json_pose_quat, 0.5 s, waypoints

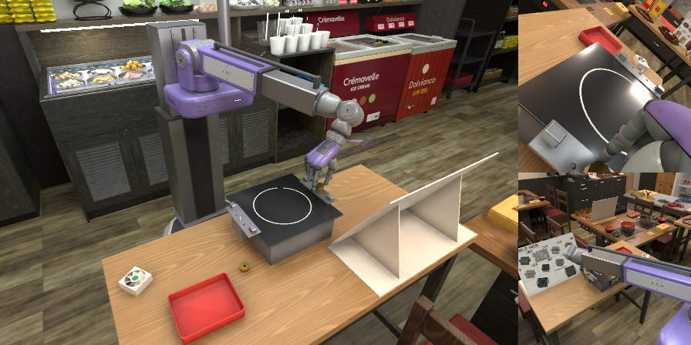R 715 66 115, 1 1 -100, -1 -100 -1, 19, tips 15 21 122, 15 73 123, 6 36 87, -8 31 78, -18 32 70. Base. Camera 1265 -534 668, -70 47 -54, 56 83 0
{"arm": {"position": [0.715, 0.066, 0.115], "rotation": [0.004, -1.000, 0.004, -0.004], "gripper": 0.019, "thumb": [0.015, 0.021, 0.122], "index": [0.015, 0.073, 0.123], "middle": [0.006, 0.036, 0.087], "ring": [-0.008, 0.031, 0.078], "little": [-0.018, 0.032, 0.070]}, "base": [0.000, 0.000, 0.000]}

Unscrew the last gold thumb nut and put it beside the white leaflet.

{"arm": {"position": [0.716, 0.066, 0.115], "rotation": [0.000, -0.945, 0.328, 0.000], "gripper": 0.018, "index": [0.015, 0.074, 0.123], "ring": [-0.009, 0.031, 0.078], "little": [-0.018, 0.032, 0.071]}}
